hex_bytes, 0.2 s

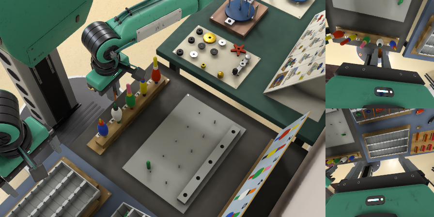R -274 734 311, 0 100 0, -61 0 -79, 110. L -146 860 580, 0 100 0, -61 0 -79, 11. Base. Camera 1797, -1 85 53, 100 2 0

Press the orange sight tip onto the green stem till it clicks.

800800800800800800000800800800800800800FFF800800800
